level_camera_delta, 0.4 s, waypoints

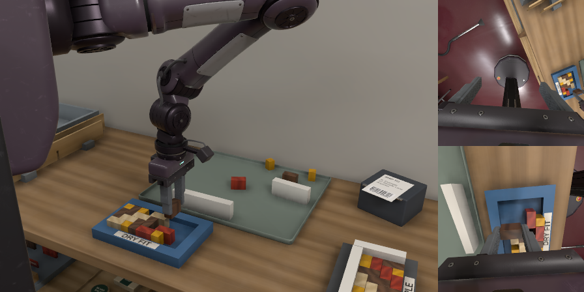R -98 528 863, 0 100 0, -46 0 -89, 39. L -574 213 797, 0 100 0, 85 0 52, 110. Base. Camera 1470, 0 41 91, 100 -1 0

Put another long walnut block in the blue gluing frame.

R499531501500500500495 L500500500500500500500 B500500500
